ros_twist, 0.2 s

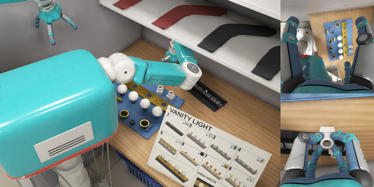R 219 -685 92, 5 7 -100, 88 -48 1, 21, tips 0 -18 123, 17 0 123, 0 17 123, -17 0 123. L 272 -140 510, 32 -19 -93, 78 -50 37, 126, tips 0 73 123, 73 0 123, 0 -73 123, -73 0 123. Base. Camera -698 70 1157, 58 -36 -73, -51 -86 2

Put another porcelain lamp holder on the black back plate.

right_twist: {linear: {x: -0.127, y: -0.186, z: 0.000}, angular: {x: 0.06, y: -0.03, z: -0.27}}
right_gripper: {position: 0.006}
right_thumb: {thumb_x: 0.000, thumb_y: 0.000, thumb_z: 0.000}
right_index: {index_x: 0.000, index_y: 0.000, index_z: 0.000}
right_middle: {middle_x: 0.000, middle_y: 0.000, middle_z: 0.000}
right_ring: {ring_x: 0.000, ring_y: 0.000, ring_z: 0.000}
left_twist: {linear: {x: 0.000, y: 0.000, z: 0.000}, angular: {x: 0.00, y: 0.00, z: 0.00}}
left_gripper: {position: 0.126}
left_thumb: {thumb_x: 0.000, thumb_y: 0.000, thumb_z: 0.000}
left_index: {index_x: 0.000, index_y: 0.000, index_z: 0.000}
left_middle: {middle_x: 0.000, middle_y: 0.000, middle_z: 0.000}
left_ring: {ring_x: 0.000, ring_y: 0.000, ring_z: 0.000}
cmd_vel: {linear: {x: 0.000, y: 0.000}, angular: {z: 0.00}}
